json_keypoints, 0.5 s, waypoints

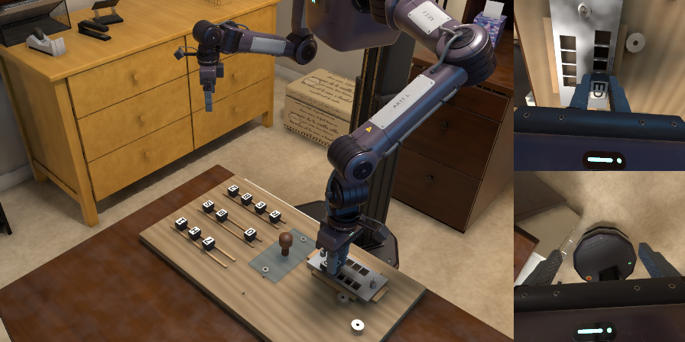R 417 -146 892, 0 0 -100, -34 -94 0, 110. L 337 557 825, 0 0 -100, 90 44 0, 25. Base. Camera 778 1218 1656, -28 -75 -60, -94 35 1
{"right": {"points": [417.3, -146.2, 1012.0, 439.6, -85.1, 892.1, 395.3, -207.3, 892.0]}, "left": {"points": [336.6, 557.1, 944.9, 357.1, 567.0, 825.0, 316.7, 547.3, 824.9]}, "base": [0.0, 0.0, 0.000]}

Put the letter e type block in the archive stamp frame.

{"right": {"points": [417.5, -146.3, 1011.9, 439.8, -85.2, 892.0, 395.5, -207.4, 891.8]}, "left": {"points": [337.3, 556.3, 932.4, 354.9, 565.2, 812.3, 318.9, 547.8, 812.4]}, "base": [-0.3, 0.6, 0.000]}
